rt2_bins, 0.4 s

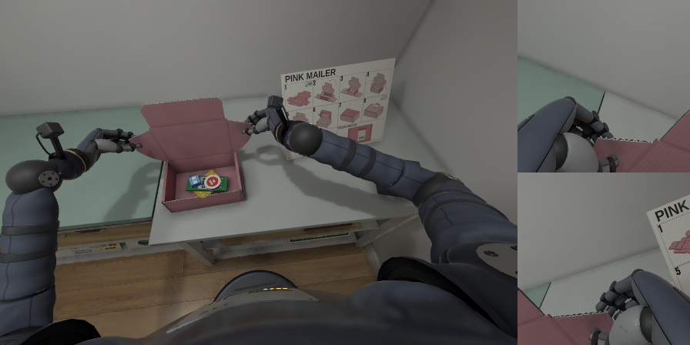R 565 -51 992, 34 76 -56, 91 -41 0, 20, tips 15 29 124, 21 65 125, 4 63 125, -12 65 121, -28 65 110. L 557 276 992, 37 -74 -56, -89 -45 0, 17, tips 15 -30 124, 21 -60 126, 4 -63 126, -12 -65 122, -28 -66 109. Base. Head -9 56. Camera 120 -12 1410, 55 -9 -83, -16 -99 0

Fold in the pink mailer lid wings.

0 128 128 128 128 128 128 233 128 131 128 128 124 128 128 124 128 128 124 128 128 122 128 128 128 128 128 128 128 252 127 124 128 128 133 128 128 134 128 128 126 128 128 134 128 128 128 128 128 128
